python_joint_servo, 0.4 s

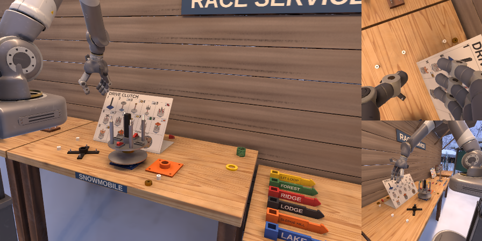R joints 7 27 34 112 -8 34 29, 564 274 293, 16 34 -93, 96 -29 6, 49, tips 0 -37 176, 30 35 178, 0 35 178, -30 35 178. Torso joints 874. Base. Camera -293 -740 496, 84 48 -27, 50 -86 5
arm.servo_j([0.119, 0.470, 0.593, 1.952, -0.145, 0.587, 0.512])
arm.gripper.move(0.049)
arm.move_thumb(0.000, -0.037, 0.176)
arm.move_index(0.030, 0.035, 0.178)
arm.move_middle(0.000, 0.035, 0.178)
arm.move_ring(-0.030, 0.035, 0.178)
torso.move(0.874)
base.move(0.000, 0.000, 0.000)

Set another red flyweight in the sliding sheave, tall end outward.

arm.servo_j([0.156, 0.478, 0.587, 1.840, -0.233, 0.795, 0.368])
arm.move_index(0.030, 0.036, 0.178)
arm.move_middle(0.000, 0.036, 0.178)
arm.move_ring(-0.030, 0.036, 0.178)
